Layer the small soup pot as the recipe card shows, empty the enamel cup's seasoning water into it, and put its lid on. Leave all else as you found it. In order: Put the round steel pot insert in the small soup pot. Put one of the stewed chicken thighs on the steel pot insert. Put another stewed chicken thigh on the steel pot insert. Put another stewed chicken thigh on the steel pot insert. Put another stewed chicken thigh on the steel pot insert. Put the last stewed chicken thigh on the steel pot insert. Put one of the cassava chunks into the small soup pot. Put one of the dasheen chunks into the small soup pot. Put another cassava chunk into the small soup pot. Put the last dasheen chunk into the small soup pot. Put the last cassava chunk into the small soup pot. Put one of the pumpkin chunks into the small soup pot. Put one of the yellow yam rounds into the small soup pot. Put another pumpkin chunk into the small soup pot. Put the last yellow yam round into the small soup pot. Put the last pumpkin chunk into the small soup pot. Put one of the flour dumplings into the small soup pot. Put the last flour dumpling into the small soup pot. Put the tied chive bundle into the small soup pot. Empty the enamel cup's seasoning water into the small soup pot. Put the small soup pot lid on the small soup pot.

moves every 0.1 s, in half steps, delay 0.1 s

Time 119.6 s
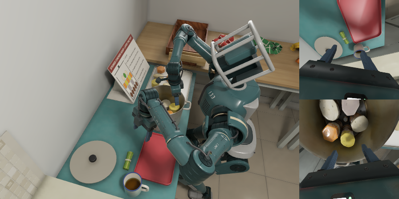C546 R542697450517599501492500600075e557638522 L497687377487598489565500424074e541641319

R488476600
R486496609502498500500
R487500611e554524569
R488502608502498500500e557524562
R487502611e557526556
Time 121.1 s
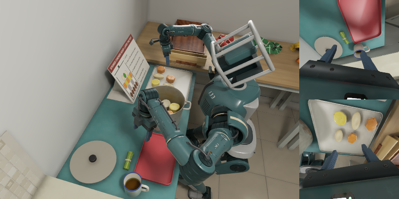C546 R533695532518598501488501599075e593656556 L497687378487598489565500424074e541641319

R487552596
R487564588
R491580570500498500500
R492588551
R495580530502498501500
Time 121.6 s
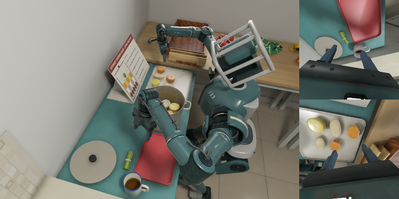C546 R531709555518598501487501599075e595662558 L497687378487598489565500424074e541641319

R498564515
R499534502
R498512500
hold
hold
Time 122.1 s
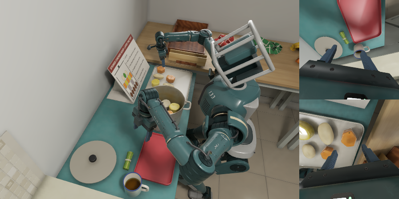C546 R530722560517598503486500599075e596667559 L497687377487598489565500424074e541641319

R494518501e491498498
R488538503e487504497
R490552502e487508497
R496558501
R500550500
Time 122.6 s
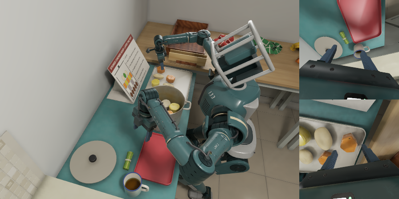C546 R528730560517598503486500599075e593667559 L497687377487598489565500424074e541641319

R500538500498500500495
R500520500
R500510500500500500495
R500504500500500500495
R500500500500500500495
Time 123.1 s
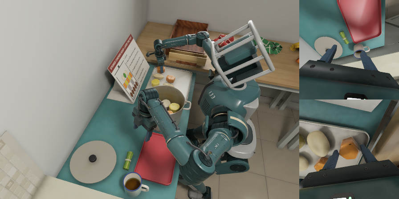C546 R528738560517598502486500599065e592670558 L497687377487598489565500424074e541641319

R500498500500500500495
R500500500500500500495
R500500500500500500495
hold
R500500500500500500495
R500500500500500500504
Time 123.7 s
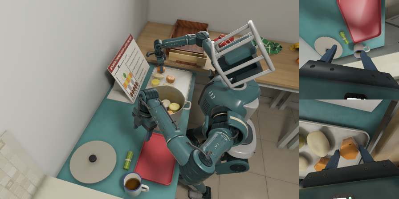C546 R528738560517598502486500599058e593670559 L497687377487598489565500424074e541641319

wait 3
R500474500
R500448500500498500500
R499416496500494502500
R500398494500490500500
R501388487500484500500
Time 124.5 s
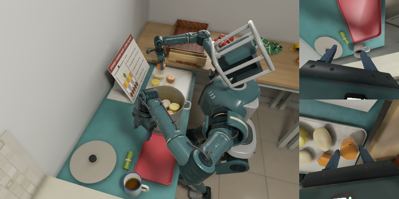C546 R528725560516599503483500599058e594666559 L497687378487598489565500424074e541641319

R499390482502478500500
R501394471502474500500
R500394459500474498500e489458488
R500402444500474498500e488450485
R502412434500474500500e489438480
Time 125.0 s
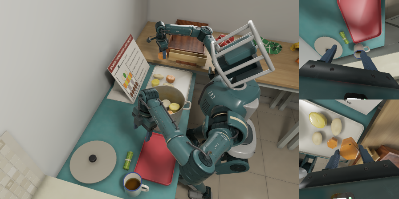C546 R528697552516599506463500593058e593656556 L497687378487598488565500424074e541641319

R504424419500474500500e494434477
R504436408500474500500e492426469
R504452400500474498500e487434466
R503462396500474498500e480450468
R504476392498474500500e474466471
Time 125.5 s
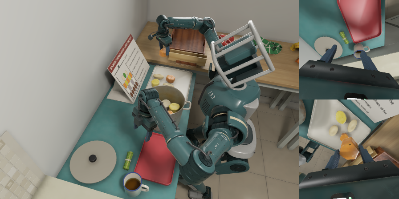C546 R529680529514598511442500581058e590639549 L497687377487598488565500424074e541641319

R503486390498476500500e470470470
R505494387498474500500
R504496386498474500500
R505500387500474498500
R502500386500474498500e454472448
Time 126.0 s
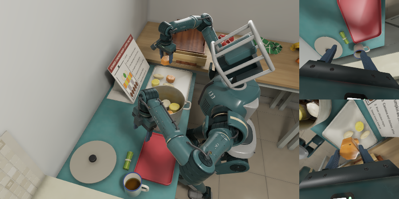C546 R530677503511598513426499567058e582633542 L497687378487598488565500424074e541641319

R503500388498474500500e455472443
R504502386498474500500e456474439
R505506389498476500500e453480436
R504518392498474500500e452486434
R501548415498474500500
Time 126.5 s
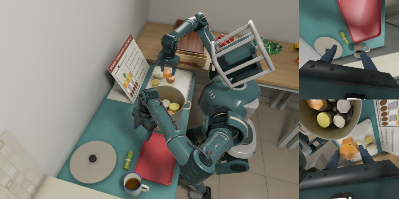C546 R531678470508598516411500546058e568625522 L497687377487598488565500424074e541641319

R500582442498474500500
R499604473498476500500
R500610492498476500500
R500606500498484500500
R500598500500492500500
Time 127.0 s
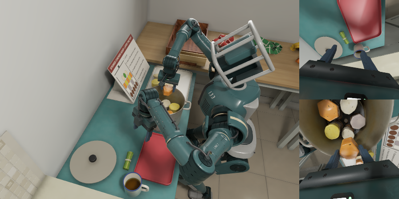C546 R531698460504598517404500527058e559632519 L497687377487598489565500424074e541641319

R500576500
R500554500
R500536500
R502528500500500500510
R500518500
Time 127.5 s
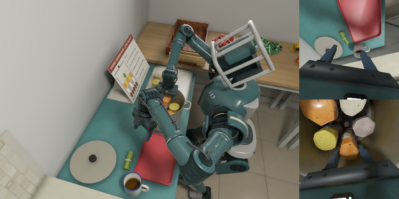C546 R531717460504598517403500523060e553641518 L497687378487598489565500424074e541641319

R500510500
hold
hold
hold
R500476500
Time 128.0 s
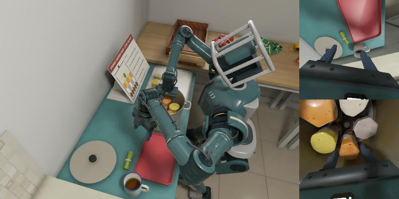C546 R531719460504598517403500524068e552642518 L497687377487598489565500424074e541641319

R498448500500500500510
R498418500
R499400504500496500500
R495394520500490500500
R488404542500486500500
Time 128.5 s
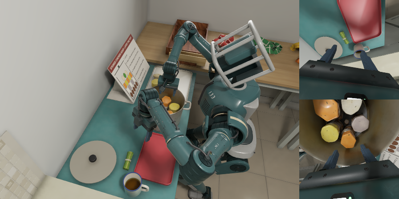C546 R531701461503599517402500521068e557636520 L497687377487598489565500424074e541641319

R481436573500482500500
R477468597502480500500e547508562
R474490610502480500500e548520566
R473498614502482501500e547528564
R473506612500482500500e544534559
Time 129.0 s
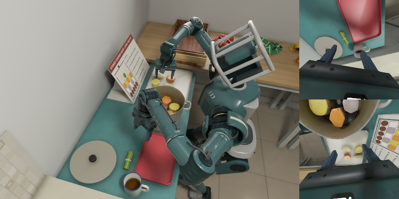C546 R525689486500599517400500503078e570637536 L497687377487598489565500424074e541641319

R472510610500480500500e542534553
R473524606502480501500e539536548
R476542601502480501500e535540543
R479564588502480500500
R483582570502480500500
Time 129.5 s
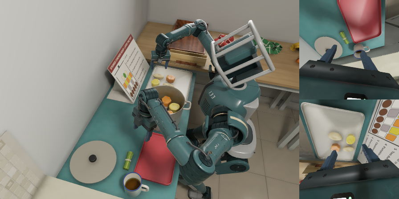C546 R519698513498599517401500486078e580648548 L497687378487598489565500424074e541641319

R486596551500482502500
R492600533500484502500
R496588517500488500500
R500566506500492500500
R500536500
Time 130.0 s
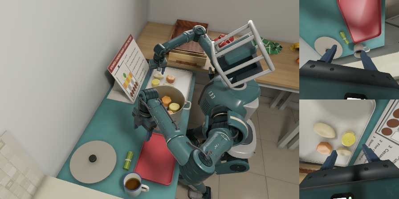C546 R517721521496599516404500473078e582659553 L497687378487598489565500424074e541641319

hold
hold
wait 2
R500518500e498500499
R499540502e496506499
R499554502
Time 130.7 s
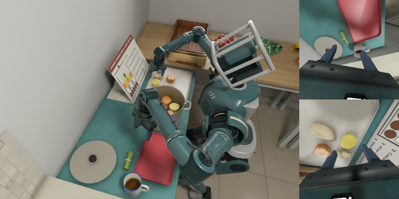C546 R517724521495599516404500473078e581659553 L497687377487598489565500424074e541641319

R499556502
R500546500
R500534500500500500495
R500520500
R500512500500500500495
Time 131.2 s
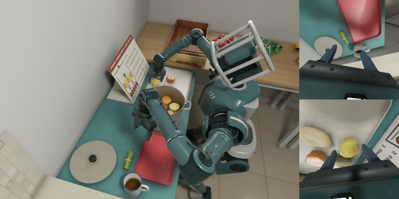C546 R516736521495599517404500473075e580663553 L497687378487598489565500424074e541641319

R500504500500500500495
R500502500500500500495
R500500500500500500495
R500500500500500500495
R500500500500500500495
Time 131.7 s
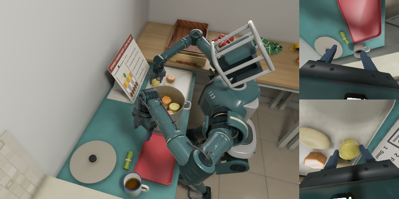C546 R516738521495599517404500473062e579664553 L497687377487598489565500424074e541641319

hold
R500500500500500500495
hold
R500500500500500500495
R500500500500500500504
hold
R500496500
R500474500
R500446500
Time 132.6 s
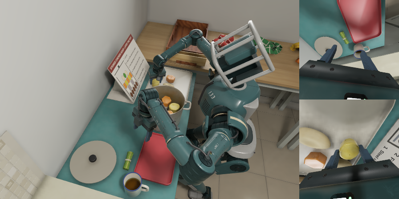C546 R516736521495599517404500473059e580664553 L497687378487598489565500424074e541641319

R499416496500496500500
R498398492500490500500
R498386484500484500500e506456492
R499388478502480500500e503452489
R498390466502478500500e496450483
